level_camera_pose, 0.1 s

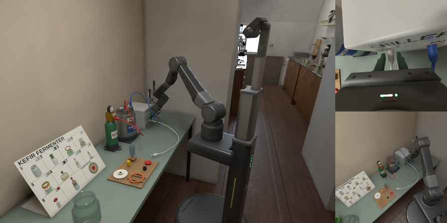R -153 720 1688, -57 81 -11, 32 34 88, 32. Base. Camera 1593, 0 36 93, 100 -1 0
R462680672443581489532534588032 B500500500

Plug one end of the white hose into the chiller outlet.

R462679672443582489532534588032
